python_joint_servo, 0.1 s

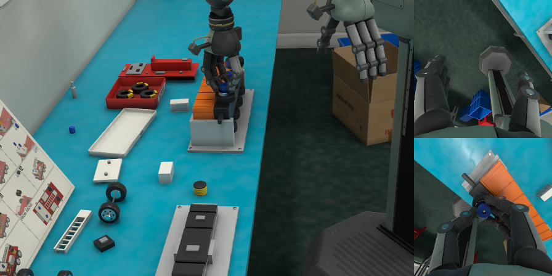R joints 122 23 -125 110 -60 20 -108, 494 -112 157, 0 0 -100, 21 -98 0, 22, tips 0 -18 144, 23 12 145, 0 21 147, -23 13 145. L joints -27 137 50 124 -74 39 -109, 420 244 318, 0 0 -100, 0 -100 0, 126, tips 0 76 145, 23 -74 147, 0 -74 147, -23 -74 147. Torso joints 688. Base. Camera 1194 1143 808, -40 -78 -49, -87 49 -7
right.servo_j([2.134, 0.395, -2.179, 1.926, -1.043, 0.357, -1.886])
right.gripper.move(0.022)
right.move_thumb(0.000, -0.018, 0.144)
right.move_index(0.023, 0.012, 0.145)
right.move_middle(0.000, 0.021, 0.147)
right.move_ring(-0.023, 0.013, 0.145)
left.servo_j([-0.477, 2.387, 0.879, 2.166, -1.286, 0.686, -1.903])
left.gripper.move(0.126)
left.move_thumb(0.000, 0.076, 0.145)
left.move_index(0.023, -0.074, 0.147)
left.move_middle(0.000, -0.074, 0.147)
left.move_ring(-0.023, -0.074, 0.147)
torso.move(0.688)
base.move(0.000, 0.000, 0.000)

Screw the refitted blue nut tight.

right.servo_j([2.102, 0.412, -2.134, 1.918, -1.093, 0.341, -1.423])
right.gripper.move(0.007)
right.move_thumb(0.000, -0.008, 0.141)
right.move_middle(0.000, 0.009, 0.144)
right.move_ring(-0.023, 0.012, 0.145)
left.servo_j([-0.475, 2.388, 0.880, 2.164, -1.287, 0.689, -1.905])
torso.move(0.687)
